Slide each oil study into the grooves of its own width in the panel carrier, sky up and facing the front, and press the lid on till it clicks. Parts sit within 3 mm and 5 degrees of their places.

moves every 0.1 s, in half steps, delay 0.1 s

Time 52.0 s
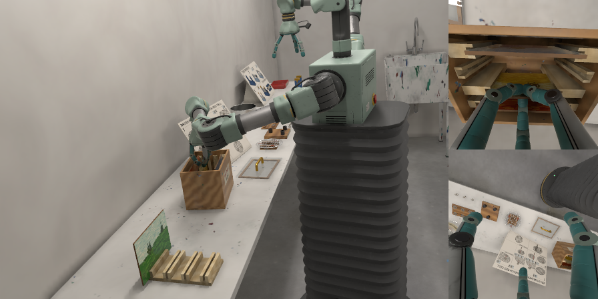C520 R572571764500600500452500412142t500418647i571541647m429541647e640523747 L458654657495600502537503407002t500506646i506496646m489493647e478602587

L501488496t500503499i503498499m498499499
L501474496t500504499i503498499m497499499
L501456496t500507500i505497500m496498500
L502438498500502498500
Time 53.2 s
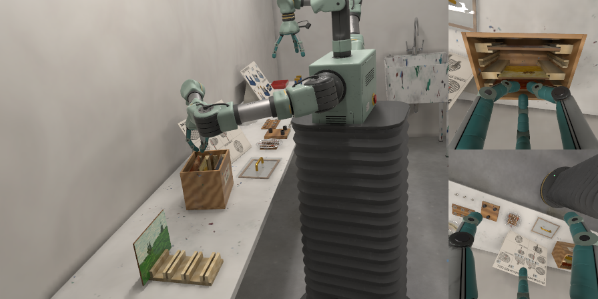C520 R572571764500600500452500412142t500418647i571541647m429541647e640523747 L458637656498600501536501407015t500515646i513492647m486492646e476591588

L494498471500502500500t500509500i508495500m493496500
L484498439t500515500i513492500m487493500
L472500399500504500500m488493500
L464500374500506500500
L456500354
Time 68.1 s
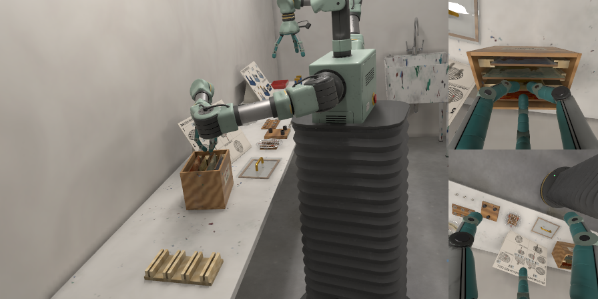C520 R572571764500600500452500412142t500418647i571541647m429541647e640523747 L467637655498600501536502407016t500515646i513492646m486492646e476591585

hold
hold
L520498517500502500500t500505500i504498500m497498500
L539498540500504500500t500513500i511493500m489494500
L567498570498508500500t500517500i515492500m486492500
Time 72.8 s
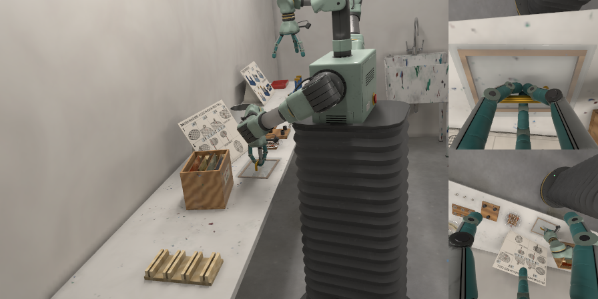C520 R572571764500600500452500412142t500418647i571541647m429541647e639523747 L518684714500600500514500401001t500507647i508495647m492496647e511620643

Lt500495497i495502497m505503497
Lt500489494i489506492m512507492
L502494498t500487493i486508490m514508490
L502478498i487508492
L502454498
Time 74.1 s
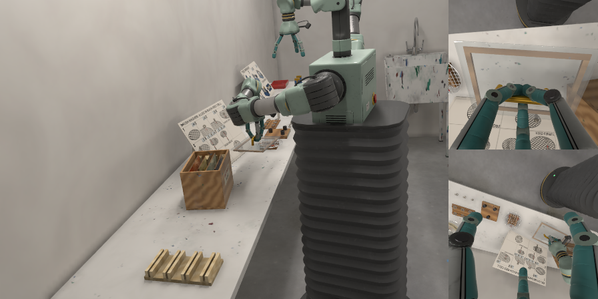C520 R572571764500600500452500412142t500418647i571541647m429541647e640523747 L518649714500600500514500401000t500505646i505496646m494496646e502598645

L503400494
L501420496
L501452496
hold
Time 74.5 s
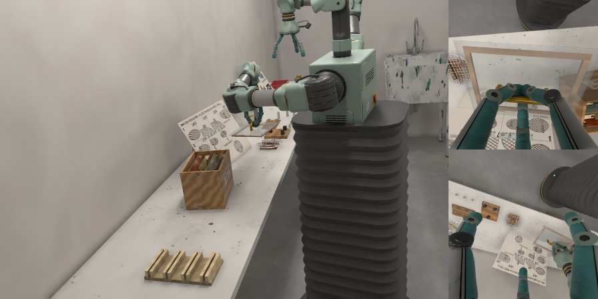C520 R572571764500600500452500412142t500418647i571541647m429541647e640523747 L518636714500600500514500401000t500505646i505496646m494496646e501589646

hold
hold
L481492475502498500500
L460490452502496500500
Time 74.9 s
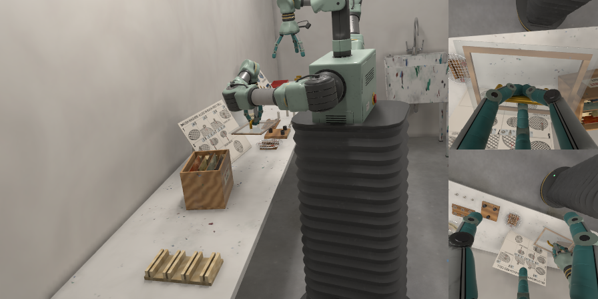C520 R572571764500600500452500412142t500418647i571541647m429541647e640523747 L518634713500600500515500401000t500505646i505496646m494496646e501588645

L430488421504490499500
L411488402504488499500e431516403
L395488386504486499500
L392486381502486498500
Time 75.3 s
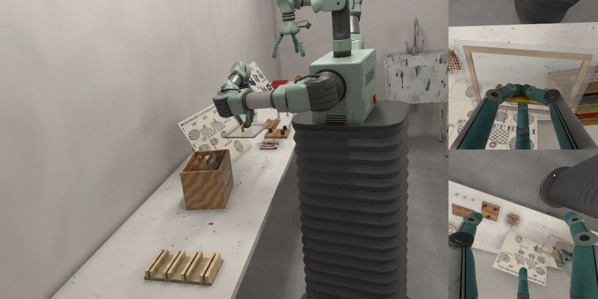C520 R571570764500600500452500412142t500418647i571541647m429541647e639523747 L504633698501600503521502402000t500505646i505496646m494496646e489590629

L390484379502486500500
L392484379502486500500
L390484379504484501500
L390486381504484499500
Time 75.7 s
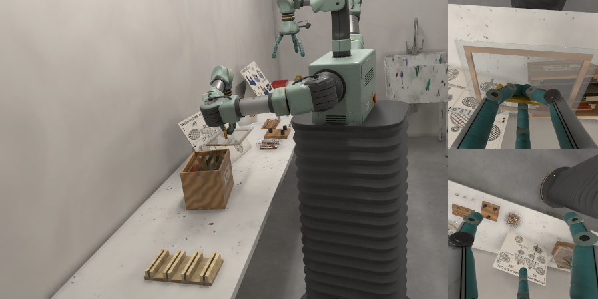C520 R572571764500600500452500412142t500418647i571541647m429541647e640523747 L484631678501600505529504404000t500505646i505496646m494496646e479590606

L395486384504486499500
L404488393502488498500
L421492414502490500500
L443498435502492500500
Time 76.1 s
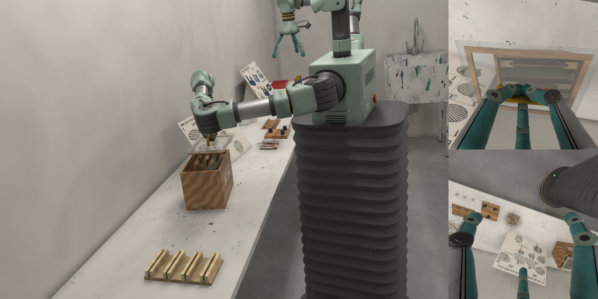C520 R571570764500600500452500412142t500418647i571541647m429541647e640523747 L467630659501600507537506407000t500505646i505496646m494496646e476588588

L467508461
L487516480
L497514493
hold
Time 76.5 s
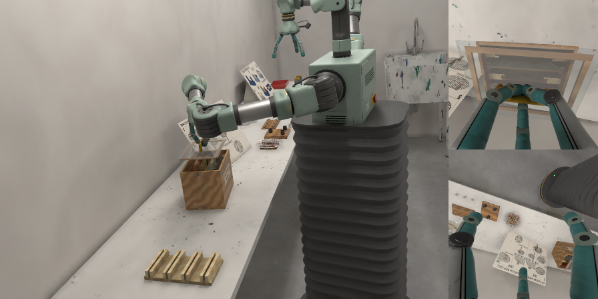C520 R572571764500600500452500412142t500418647i571541647m429541647e640523747 L462633655501600507539506408000t500505646i505496646m494496646e476590583

hold
hold
L502512498502498500500
L502530498
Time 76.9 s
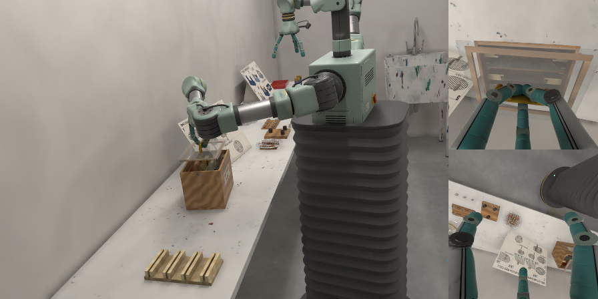C520 R572571764500600500452500412142t500418647i571541647m429541647e640523747 L462633655501600507539507408000t500505646i505496646m494496646e476591583

L502544498504498499500
L502544498
L503538496
L503530496
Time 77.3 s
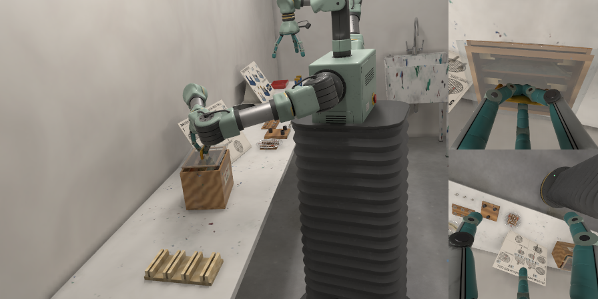C520 R571571764500600500452500412142t500418647i571541647m429541647e640523747 L462642655502600509540508409000t500505646i505496646m494496646e477597582

L503526496
L502522498
L503522496
L501524496m526516478
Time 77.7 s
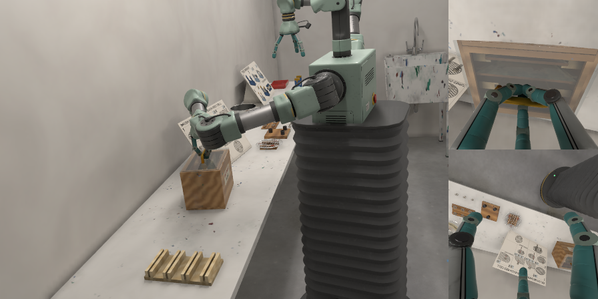C520 R572570764500600500452500412142t500418647i571541647m429541647e640523747 L462646655501600509540508409000t500505646i505496646m495496646e478599582

L501530496t500479486
L500538498
L500538498
hold
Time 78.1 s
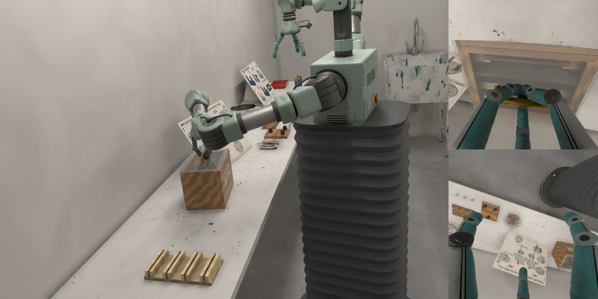C520 R573570764500600500452500412142t500418647i571541647m429541647e639523747 L462646655500599510540509409000t500504645i505495646m495496646e478600582

hold
L501522496
L501510496
L500498498
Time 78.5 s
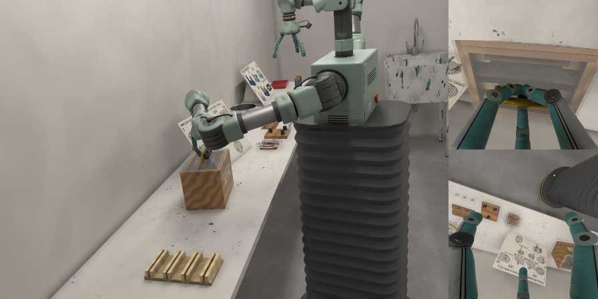C520 R572571764500600500452500412142t500418647i571541647m429541647e639523747 L462646655501600510540509409000t500504645i505496646m495496646e478600582

L501490496
L501484496
L503482496
L503484496
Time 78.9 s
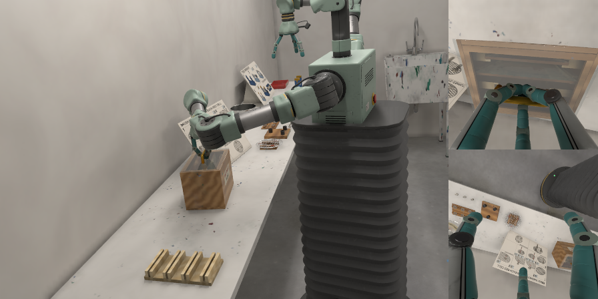C520 R571571764500600500452500412142t500418647i571541647m429541647e639523747 L462645655502600509540508409000t500505646i505496646m495496646e478599582

hold
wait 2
L501496496t500490494i487508491m514509491
L501500496t500502501i501500501m499500501
L501502496t500510500i509496500m492496500
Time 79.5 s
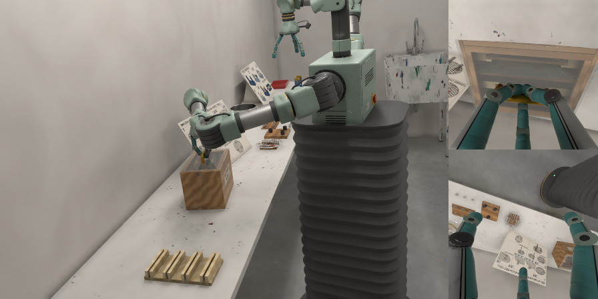C520 R571571764500600500452500412142t500418647i571541647m429541647e640523747 L462645655502600509540508409000t500505646i506496646m494496647e478599582

L503504496500498500500t500514500i515492500m485492500
Lt500523500i520489500m480489499
L502496498t500523500i521488501m479488500
L500470498t500518500
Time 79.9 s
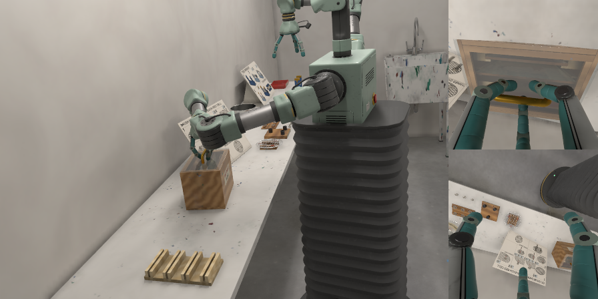C520 R572571764500600500452500412142t500418647i571541647m429541647e640523747 L462645655501600509541508409033t500524647i521488646m479488646e478599582

L503442496t500510500m491495500
L505410495
L512390490
L529386478
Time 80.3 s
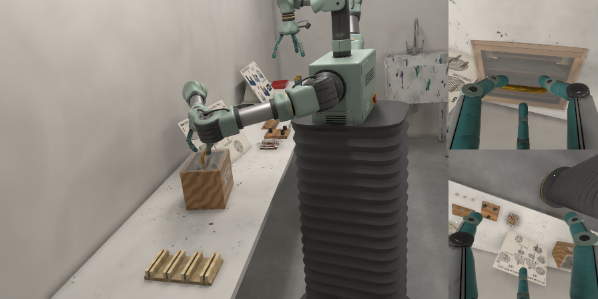C520 R572571764500600500452500412142t500418647i571541647m429541647e640523747 L463632655501600509541508409059t500538647i532481647m467481646e476591582

L550394465
L570414449
L581432443
L574452446
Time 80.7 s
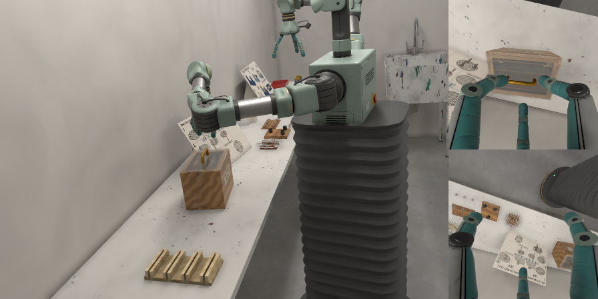C520 R572571764500600500452500412142t500418647i571541647m429541647e640523747 L473616648501600510541508409060t500538647i532481647m467481646e476582576

L559466456
L536480473
hold
hold
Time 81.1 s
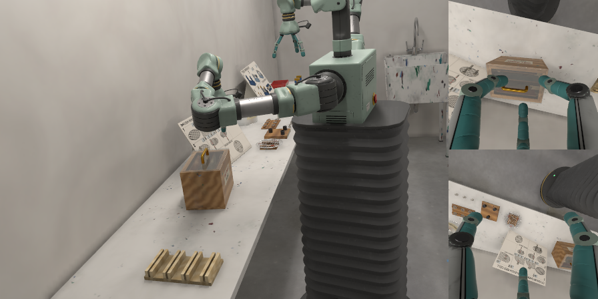C520 R572570764500600500452500412142t500418647i571541647m429541647e640523747 L481612642501600510540508409060t500538647i532481647m467481646e476580572

hold
L503498496
hold
L503498496
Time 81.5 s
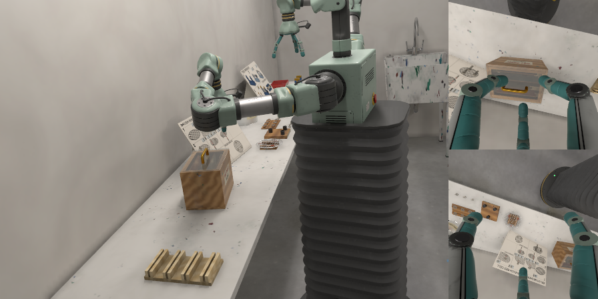C520 R571571764500600500452500412142t500418647i571541647m429541647e640523747 L481612642501600509541508409060t500538647i532481647m467481646e476580572

hold
hold
hold
hold
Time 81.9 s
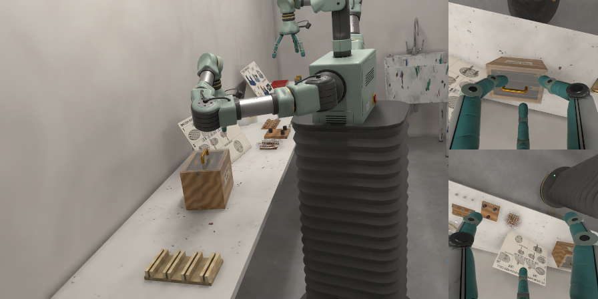C520 R572571764500600500452500412142t500418647i571541647m429541647e640523747 L481612642501600509541508409060t500538647i532481647m467481646e476580572

hold
hold
hold
hold
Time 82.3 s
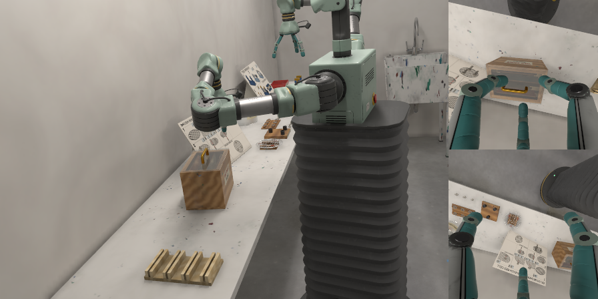C520 R572571764500600500452500412142t500418647i571541647m429541647e640523747 L481612642501600509541508409060t500538647i532481647m467481646e476580572

done
